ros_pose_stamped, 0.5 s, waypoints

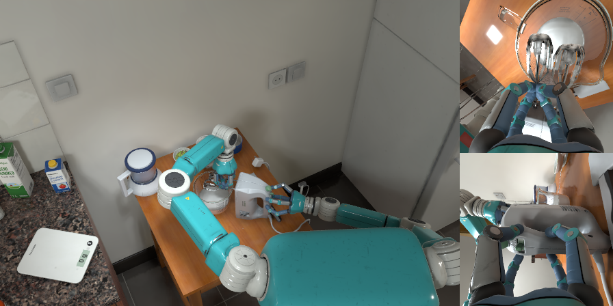R 467 151 113, 28 96 3, -66 21 -72, 54, tips 0 -35 122, 27 0 122, 0 33 122, -41 0 123. L 495 313 160, -23 4 -97, 83 52 -18, 1, tips 0 6 121, 7 0 122, 0 -8 122, -6 0 122. Base. Camera -574 288 1561, 66 0 -75, -4 -100 -3
right_pose: {position: {x: 0.4666, y: 0.1515, z: 0.1130}, orientation: {x: -0.603, y: 0.349, z: 0.173, w: 0.696}}
right_gripper: {position: 0.0545}
right_thumb: {thumb_x: 0.0000, thumb_y: -0.0346, thumb_z: 0.1219}
right_index: {index_x: 0.0274, index_y: 0.0000, index_z: 0.1221}
right_middle: {middle_x: 0.0000, middle_y: 0.0333, middle_z: 0.1224}
right_ring: {ring_x: -0.0411, ring_y: 0.0000, ring_z: 0.1229}
left_pose: {position: {x: 0.4946, y: 0.3125, z: 0.1604}, orientation: {x: -0.487, y: -0.865, z: 0.038, w: 0.113}}
left_gripper: {position: 0.0005}
left_thumb: {thumb_x: 0.0000, thumb_y: 0.0064, thumb_z: 0.1211}
left_index: {index_x: 0.0068, index_y: 0.0000, index_z: 0.1218}
left_middle: {middle_x: 0.0000, middle_y: -0.0075, middle_z: 0.1220}
left_ring: {ring_x: -0.0061, ring_y: 0.0000, ring_z: 0.1221}
base: {forward: 0.0000, left: 0.0000, turn_left: 0.000}

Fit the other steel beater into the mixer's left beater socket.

right_pose: {position: {x: 0.4667, y: 0.1544, z: 0.1135}, orientation: {x: -0.604, y: 0.351, z: 0.173, w: 0.694}}
right_gripper: {position: 0.0397}
right_thumb: {thumb_x: 0.0000, thumb_y: -0.0036, thumb_z: 0.1080}
right_index: {index_x: -0.0136, index_y: 0.0000, index_z: 0.0932}
right_middle: {middle_x: 0.0030, middle_y: -0.0097, middle_z: 0.0963}
right_ring: {ring_x: 0.0049, ring_y: 0.0000, ring_z: 0.0999}
left_pose: {position: {x: 0.4926, y: 0.3099, z: 0.1610}, orientation: {x: -0.494, y: -0.868, z: 0.022, w: 0.032}}
left_gripper: {position: 0.0000}
left_thumb: {thumb_x: 0.0000, thumb_y: -0.0179, thumb_z: 0.1007}
left_index: {index_x: -0.0286, index_y: 0.0000, index_z: 0.0854}
left_middle: {middle_x: 0.0000, middle_y: 0.0284, middle_z: 0.0855}
left_ring: {ring_x: 0.0304, ring_y: 0.0000, ring_z: 0.0836}
